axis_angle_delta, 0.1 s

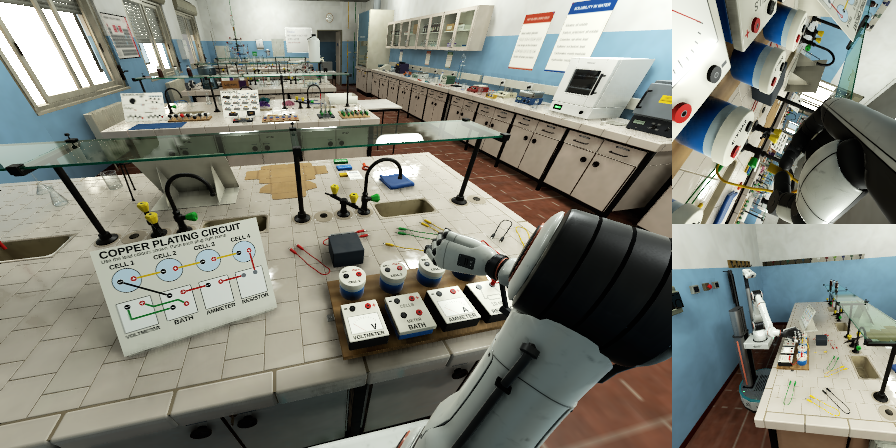R 571 -316 1072, 89 -32 -32, 33 94 -1, 0, tips 25 51 155, 26 77 157, 10 64 89, -15 61 79, -32 59 72. Base. Camera 27 139 1599, 80 -15 -58, -18 -98 0

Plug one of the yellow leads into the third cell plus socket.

position: 0.1 0.1 0.0; rotation: -0.87 0.22 0.44 0.1; thumb: 0.1 0.5 -0.2; index: 0.0 -0.4 -0.2; middle: 0.0 0.0 0.1; ring: 0.0 -0.1 0.0; little: 0.1 0.0 0.0
base: 0.0 0.0 0.0
